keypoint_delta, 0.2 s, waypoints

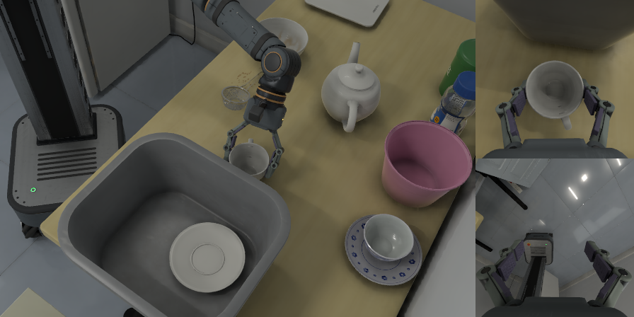R -647 757 424, 0 100 0, -98 0 -19, 106. L 68 891 620, -25 77 -59, -92 0 39, 85. Camera 940, 4 81 58, 100 -5 0

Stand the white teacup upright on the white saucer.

R500500500500499500500500500 L493407486521501481508503510
